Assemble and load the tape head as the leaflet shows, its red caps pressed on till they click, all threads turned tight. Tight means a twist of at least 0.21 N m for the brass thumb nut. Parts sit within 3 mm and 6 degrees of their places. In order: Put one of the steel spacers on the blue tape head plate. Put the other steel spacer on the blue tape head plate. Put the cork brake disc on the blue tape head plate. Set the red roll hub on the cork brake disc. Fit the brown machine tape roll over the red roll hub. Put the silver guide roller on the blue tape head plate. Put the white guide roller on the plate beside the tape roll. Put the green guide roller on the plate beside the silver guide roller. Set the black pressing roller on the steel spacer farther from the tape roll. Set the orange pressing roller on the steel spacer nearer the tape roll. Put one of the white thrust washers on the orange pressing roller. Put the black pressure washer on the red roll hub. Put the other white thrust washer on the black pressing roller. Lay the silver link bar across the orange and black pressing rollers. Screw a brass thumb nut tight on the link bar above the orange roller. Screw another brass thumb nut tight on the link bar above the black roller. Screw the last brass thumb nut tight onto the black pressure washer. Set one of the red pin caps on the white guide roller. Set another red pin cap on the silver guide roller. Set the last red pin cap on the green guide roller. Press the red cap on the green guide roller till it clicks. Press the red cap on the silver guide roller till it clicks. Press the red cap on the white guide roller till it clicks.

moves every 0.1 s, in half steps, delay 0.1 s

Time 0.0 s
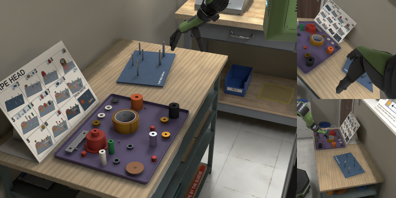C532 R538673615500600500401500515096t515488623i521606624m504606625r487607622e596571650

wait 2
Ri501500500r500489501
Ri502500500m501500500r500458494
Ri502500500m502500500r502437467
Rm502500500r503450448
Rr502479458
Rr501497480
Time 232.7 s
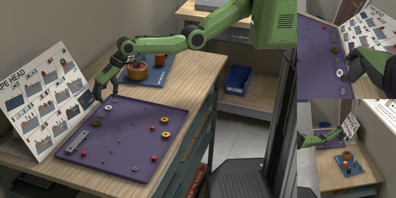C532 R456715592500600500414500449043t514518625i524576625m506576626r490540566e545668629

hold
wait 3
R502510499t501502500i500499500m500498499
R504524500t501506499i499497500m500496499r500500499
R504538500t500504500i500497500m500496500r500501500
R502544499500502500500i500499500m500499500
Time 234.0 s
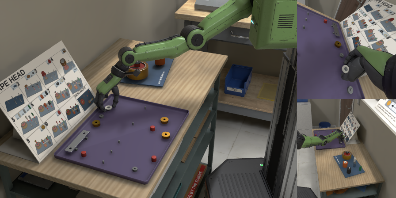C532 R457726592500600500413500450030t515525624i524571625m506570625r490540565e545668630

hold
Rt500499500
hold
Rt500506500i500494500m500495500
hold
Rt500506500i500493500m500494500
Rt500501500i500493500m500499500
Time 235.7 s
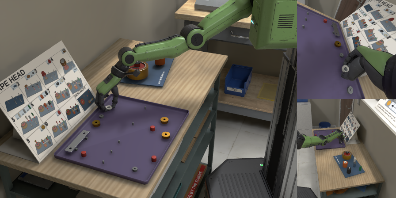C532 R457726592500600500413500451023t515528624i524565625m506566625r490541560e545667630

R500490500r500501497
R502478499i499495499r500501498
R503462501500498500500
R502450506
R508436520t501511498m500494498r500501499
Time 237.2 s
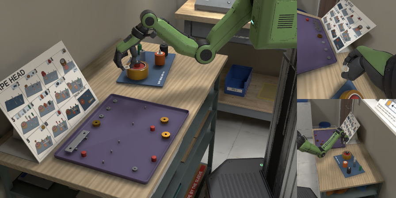C532 R477699634499600499402499478023t515528624i524564625m506566625r490543556e560693646

R541500598502534499500
R540502594500536500500
R541502591500536500500
R538502586501536497500
R537502582501534497500
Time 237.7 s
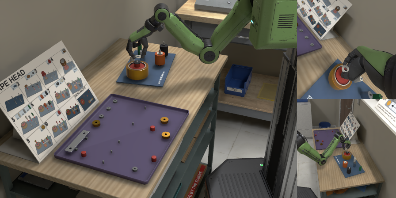C532 R489699661500600499401500514023t515528624i524564625m506566625r490543556e567699663

R534502579502534499500
R533502577500536500500
R533502571500534500500
R530502564500530500500
R524504551501524497500
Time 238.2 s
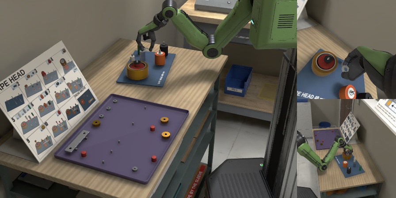C532 R497700678499600500409500541023t515528624i524564625m506566625r490543556e574701679

R517502536502518499500
R510504524500512500500
R505502513500508500500
R503500507
R501500502
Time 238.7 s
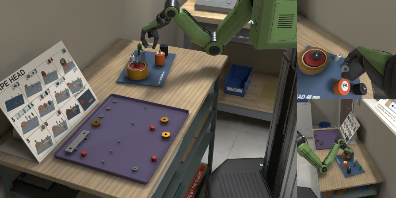C532 R500701684500600500414500550023t515528624i524564625m506566625r490543556e576700684

hold
hold
B500500495
B500500481
R501500502 B500500463
B500500449
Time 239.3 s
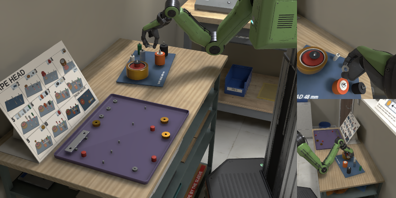C532 R502701688500600500415500553023t515528624i524564625m506566625r490543556e580700687

B500500444
B500500448
B500500460
B500500480
hold
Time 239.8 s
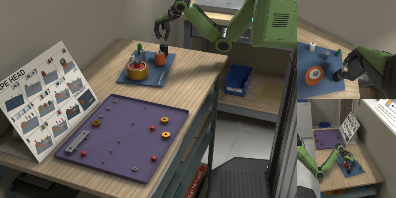C532 R517701711500600500426500567023t515528624i524564625m506566625r490543556e592700695

R499500498
hold
hold
hold
R499508498
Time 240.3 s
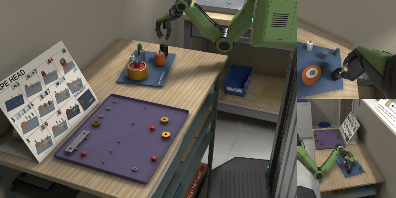C532 R517701710500600500426500567023t515528624i524564625m506566625r490543556e592700695

R499516498500498500500
R499516498
R500512500
R500508500
hold
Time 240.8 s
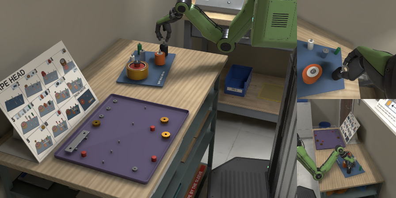C532 R517704710500600500425500567023t515528624i524564625m506566625r490543556e594701694

R499502498
hold
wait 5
R498502501
R498506501502498499500
R497508499
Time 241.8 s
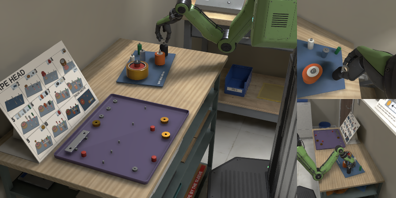C532 R517705710500600500425500566023t515528624i524564625m506566625r490543556e594702694

R499510498500498500500
R500510500
R502512499
R500512500
R500510500
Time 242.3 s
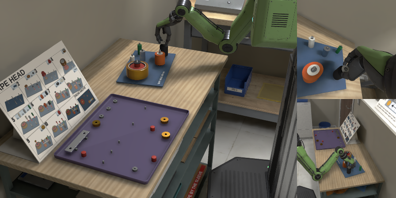C532 R517708710500600500424500565023t515528624i524564625m506566625r490543556e596702694

R500508500500498500500
R499508498
Rt502512497i498494499m500493498
hold
hold
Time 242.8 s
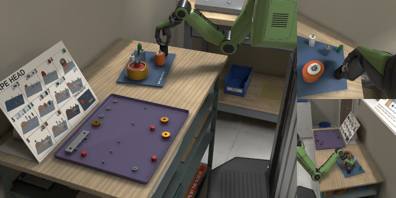C532 R517710710500600500424500565023t516528625i523565626m506566626r490543556e597703693

R500500500t500506499i500497499m500497499
R500502500t499500500i501500500m500501500
Rt499499500i501501500m500502500
R500498500t499498500i500503500m500503500
R500488500t500497500i500504500m500504500
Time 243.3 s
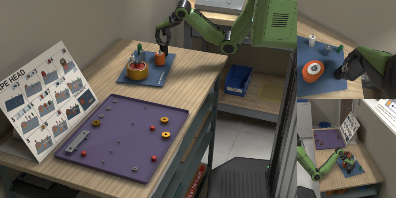C532 R517710710500600500424500565027t515525625i524566626m506568626r490543556e597703693

R500476500500502500500t500493500i500508500m500507500r500499502
R501460502500504500500t500495500m500505500r500499505
R504450509500508500500r500499505
R508460531500518500500r500499506
R513478553500528500500r500499505
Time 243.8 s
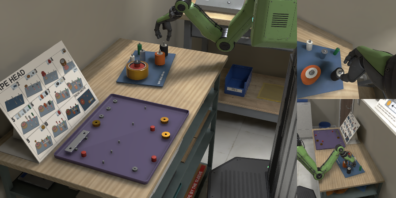C532 R518700714500600500431500572039t515520625i524574626m506574626r490541563e592699697

R513494553499528498500r500499504
R510504541499522498500
R506506526500512500500
R505506513503506501500r500500501
R505504507
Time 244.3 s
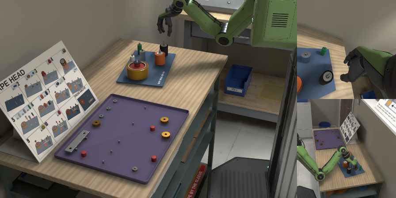C532 R520700722500600500442500581039t515520625i524574626m506574626r490540566e593697703

hold
hold
hold
B498500503
B492500513
B484500527
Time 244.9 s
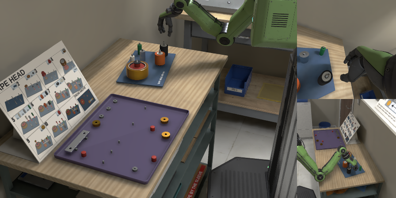C532 R520701722500600500441500581039t515520625i524574626m506574626r490540566e594697702

R501498497500500500500 B476499542
B470498554
R501498497 B464498563
R499500498 B460498567
B457497572
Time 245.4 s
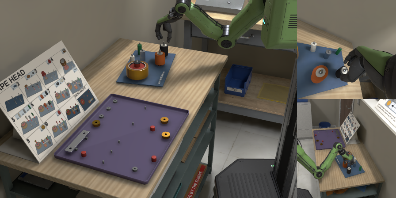C532 R517701698500600500427500569040t515520625i524574626m506574626r490540566e594697691

R502498499500500500500 B457497575
B457497573
B460497567
B465498560
B471498549
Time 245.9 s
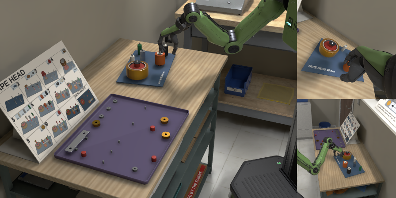C532 R524700660500600500411500545040t515520625i524574626m506574626r490540566e598697677

B478499537
B486499524
R498502501 B494499511
R499502503 B505499509
R498502501 B518500516
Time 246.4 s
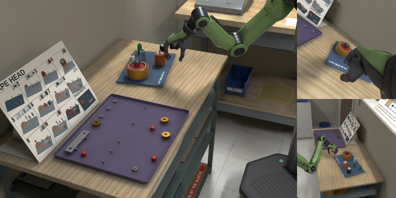C532 R527700650500600500407500538040t515520625i524574626m506574626r490540566e599697673

B531500532
R493504492 B543501545
B552502555
B559503561
B562504563
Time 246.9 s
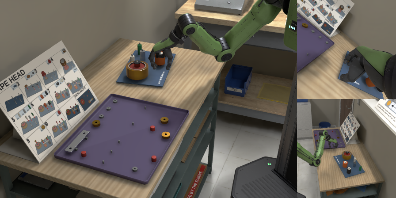C532 R506701619500600500403500525040t515520625i524574626m506574626r490540566e571697648

B563504563
B560504559
R502498499 B555503553
B546502544
B535502534
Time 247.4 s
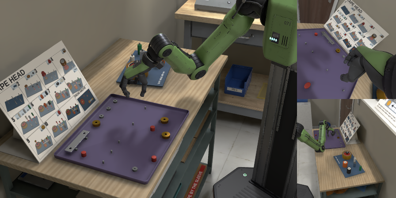C532 R481701563500600501400500502040t515520625i524574626m506574626r490540566e541696611

B522501522
R504496505 B509501509
B501501509
B499501523
B500501542
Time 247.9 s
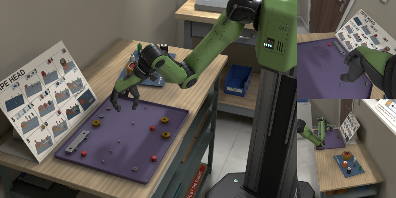C532 R480700549500600500400500495040t515520625i524574626m506574626r490540566e536696600

R500502494 B500501556
B500501565
R502500499 B500501567
R503498501 B500501564
B500501556
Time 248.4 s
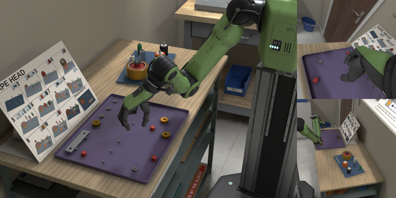C532 R491701518500600500403500474040t515520625i524574626m506574626r490540566e535697578

B500501544
B500501528
R499500503
hold
R499500503
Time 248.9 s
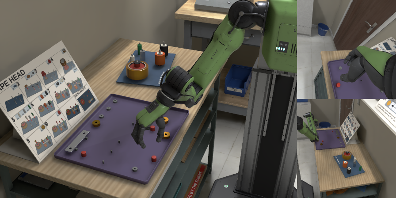C532 R500701502500600500407500463040t515520625i524574626m506574626r490540566e537697569

hold
hold
R500500500 B500500500
R491500506500506500500
R480500510500512500500
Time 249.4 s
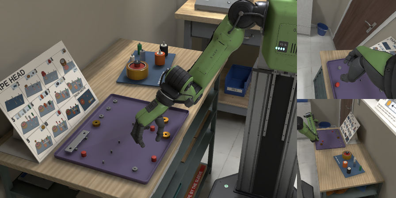C532 R499701503500600500407500464040t515520625i524574626m506574626r490540566e536696570

R465500516500518500500
R455500522500524500500
R445498528500530500500
R437498531500534500500
R433500533500536500500
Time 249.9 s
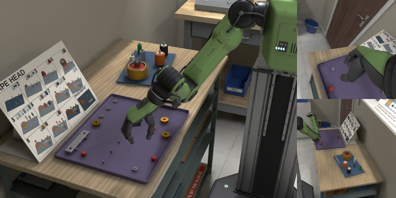C532 R486701509500600500401500488040t515520625i524574626m506574626r490540566e529692572

R434500535500536500500
R430498536501536502500
R427498538501534502500
R421500540501534502500
R418502543500534500500
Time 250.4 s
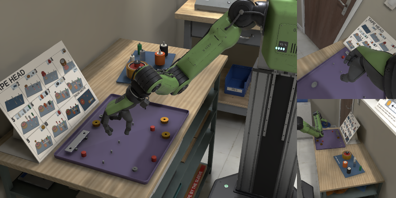C532 R469701518501600500402500518040t515520625i524574626m506574626r490540566e521684574

R413506545500534500500
R409510547499530503500
R409516547499522503500
R413524545501514502500
R424532541
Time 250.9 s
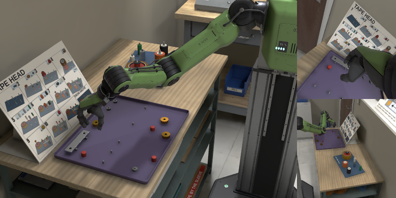C532 R445704530501600500410501543040t515520625i524574626m506574626r490540566e514674574

R440536533
R461536520
R478534511
R491526504501498502500
R498518501501498502500
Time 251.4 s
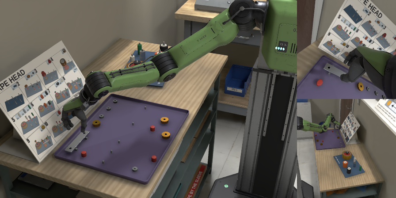C532 R433713536500600500410500544040t515520625i524574626m506574626r490540566e513672573

R500510500
hold
R500500500500500500500
hold
hold
R502500499
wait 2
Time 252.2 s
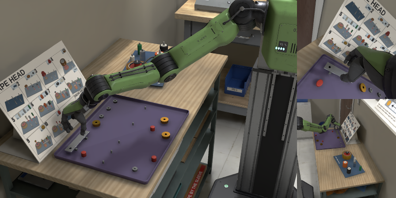C532 R433715536500600500410500543040t515520625i524574626m506574626r490540566e513673573

hold
R502510499500498500500t500504499i499497499m500498499
R502524499t500508499i499495499m500496499r500500498
R502538499500496500500t500502500i500498500m500499500r500499500
R502542499500494500500t500504499i500497500m500498500r500500499
R502538499t500498500i501500500r500500501
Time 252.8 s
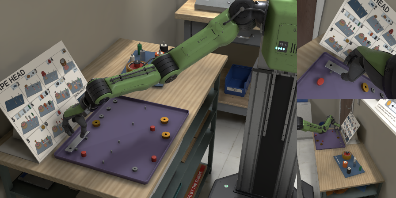C532 R433722536500600500409500541031t515525624i524571625m506572625r490540566e515675573

R500526500500496500500m500499500
R499514498i500501500
R500508500
hold
R500500500500500500500
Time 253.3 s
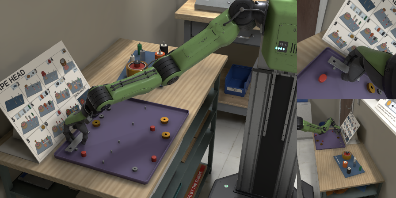C532 R433726536500600500408500539032t515523624i524570625m506571625r490540566e515676573

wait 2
Rt500504500i500496500m500496500
hold
Rt500504500i500495500m500495500
Rt500504500i500495500m500495500
Ri500499499m500499499
